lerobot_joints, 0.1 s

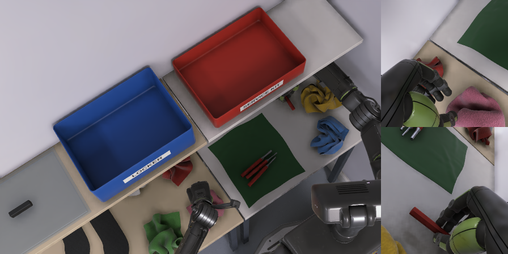R joints 54 28 -35 45 80 -87 -89, 565 -263 35, 1 0 -100, 3 100 0, 8, tips 16 36 125, 21 59 126, 4 58 125, -13 54 121, -28 55 110. L joints 50 71 -69 133 42 -59 49, 395 219 111, 0 0 -100, -94 34 0, 23, tips 15 -28 124, 21 -66 126, 4 -66 125, -12 -66 122, -27 -68 110. Torso joints 428. Base. Camera -58 371 1932, 36 -13 -92, -55 -83 -10
{"right_j1.pos": 53.8, "right_j2.pos": 28.2, "right_j3.pos": -34.9, "right_j4.pos": 44.8, "right_j5.pos": 80.4, "right_j6.pos": -87.1, "right_j7.pos": -88.6, "right_grip.pos": 8, "right_thumb_x.pos": 15.5, "right_thumb_y.pos": 35.7, "right_thumb_z.pos": 124.7, "right_index_x.pos": 21.2, "right_index_y.pos": 58.8, "right_index_z.pos": 125.5, "right_middle_x.pos": 4.2, "right_middle_y.pos": 57.8, "right_middle_z.pos": 125.4, "right_ring_x.pos": -12.5, "right_ring_y.pos": 54.2, "right_ring_z.pos": 121.1, "right_little_x.pos": -27.9, "right_little_y.pos": 55.0, "right_little_z.pos": 109.6, "left_j1.pos": 49.9, "left_j2.pos": 70.7, "left_j3.pos": -68.6, "left_j4.pos": 132.9, "left_j5.pos": 42.2, "left_j6.pos": -59.3, "left_j7.pos": 48.7, "left_grip.pos": 24, "left_thumb_x.pos": 14.8, "left_thumb_y.pos": -27.8, "left_thumb_z.pos": 124.4, "left_index_x.pos": 21.2, "left_index_y.pos": -66.1, "left_index_z.pos": 125.5, "left_middle_x.pos": 3.5, "left_middle_y.pos": -66.2, "left_middle_z.pos": 125.1, "left_ring_x.pos": -12.2, "left_ring_y.pos": -66.0, "left_ring_z.pos": 121.6, "left_little_x.pos": -27.1, "left_little_y.pos": -67.8, "left_little_z.pos": 109.6, "t1.pos": 427.7, "forward.pos": 0.0, "left.pos": 0.0, "turn_left.pos": 0.0}

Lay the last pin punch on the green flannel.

{"right_j1.pos": 47.7, "right_j2.pos": 31.7, "right_j3.pos": -33.2, "right_j4.pos": 59.9, "right_j5.pos": 79.8, "right_j6.pos": -83.6, "right_j7.pos": -74.4, "right_grip.pos": 0, "right_thumb_x.pos": 15.6, "right_thumb_y.pos": 50.8, "right_thumb_z.pos": 119.7, "right_index_x.pos": 20.6, "right_index_y.pos": 50.1, "right_index_z.pos": 122.6, "right_middle_x.pos": 4.5, "right_middle_y.pos": 52.0, "right_middle_z.pos": 122.7, "right_ring_x.pos": -12.4, "right_ring_y.pos": 53.1, "right_ring_z.pos": 120.6, "right_little_x.pos": -27.8, "right_little_y.pos": 55.0, "right_little_z.pos": 109.6, "left_j1.pos": 49.9, "left_j2.pos": 70.7, "left_j3.pos": -68.6, "left_j4.pos": 132.9, "left_j5.pos": 42.2, "left_j6.pos": -59.3, "left_j7.pos": 48.7, "left_grip.pos": 25, "left_thumb_x.pos": 14.9, "left_thumb_y.pos": -27.1, "left_thumb_z.pos": 124.4, "left_index_x.pos": 21.2, "left_index_y.pos": -66.8, "left_index_z.pos": 125.6, "left_middle_x.pos": 3.6, "left_middle_y.pos": -66.2, "left_middle_z.pos": 125.1, "left_ring_x.pos": -12.2, "left_ring_y.pos": -66.6, "left_ring_z.pos": 122.0, "left_little_x.pos": -27.0, "left_little_y.pos": -68.0, "left_little_z.pos": 109.6, "t1.pos": 427.7, "forward.pos": -0.1, "left.pos": 0.0, "turn_left.pos": 0.0}
